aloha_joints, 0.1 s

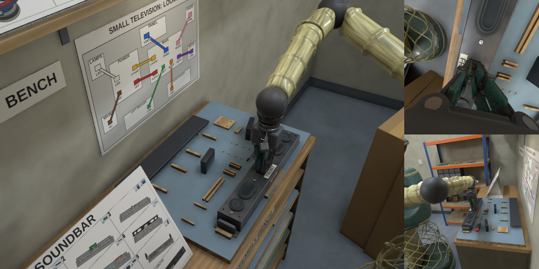R joints 114 47 65 124 100 76 3, 602 -151 94, 0 0 -100, 93 -37 0, 12. Torso joints 570. Base. Camera 631 727 897, 15 -77 -62, -98 -18 -1
[1.990, 0.827, 1.135, 2.156, 1.747, 1.319, 0.050, 0.11, 0.570, 0.000, 0.000, 0.000]

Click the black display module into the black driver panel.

[1.976, 0.822, 1.126, 2.153, 1.731, 1.306, 0.054, 0.11, 0.569, 0.000, 0.000, 0.000]
